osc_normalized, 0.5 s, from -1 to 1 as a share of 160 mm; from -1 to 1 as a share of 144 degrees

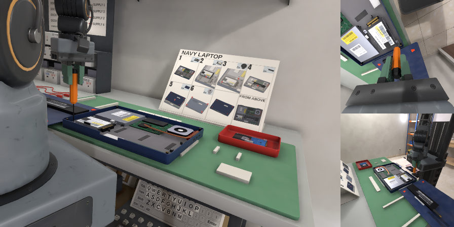R 326 271 149, 0 0 -100, -99 11 0, 18. Base. Camera -6 -317 257, 78 57 -27, 62 -78 12

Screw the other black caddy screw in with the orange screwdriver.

[0.013, -0.015, 0.000, 0.002, 0.001, -0.382, 0.82, 0.000, 0.000, 0.000]
